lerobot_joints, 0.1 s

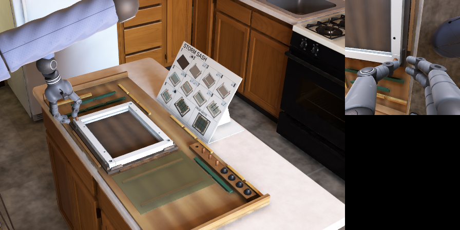R joints 103 4 -118 127 -69 -17 33, 525 73 78, 24 -1 -97, -97 5 -24, 16, tips 0 -19 176, 15 19 178, -15 19 178. Torso joints 837. Base. Camera -60 -1521 1150, 48 69 -54, 82 -57 1
{"j1.pos": 103.0, "j2.pos": 4.0, "j3.pos": -117.9, "j4.pos": 127.3, "j5.pos": -68.5, "j6.pos": -16.9, "j7.pos": 33.3, "grip.pos": 10, "thumb_x.pos": 0.0, "thumb_y.pos": -19.5, "thumb_z.pos": 176.0, "index_x.pos": 15.2, "index_y.pos": 19.0, "index_z.pos": 178.0, "middle_x.pos": -15.2, "middle_y.pos": 18.8, "middle_z.pos": 178.0, "t1.pos": 836.7, "forward.pos": 0.0, "left.pos": 0.0, "turn_left.pos": 0.0}

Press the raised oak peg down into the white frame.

{"j1.pos": 103.3, "j2.pos": 6.1, "j3.pos": -117.3, "j4.pos": 126.9, "j5.pos": -67.8, "j6.pos": -14.5, "j7.pos": 30.7, "grip.pos": 17, "thumb_x.pos": 0.0, "thumb_y.pos": -28.5, "thumb_z.pos": 181.0, "index_x.pos": 15.2, "index_y.pos": 19.6, "index_z.pos": 178.1, "middle_x.pos": -15.2, "middle_y.pos": 19.8, "middle_z.pos": 178.0, "t1.pos": 835.7, "forward.pos": 0.0, "left.pos": 0.0, "turn_left.pos": 0.0}
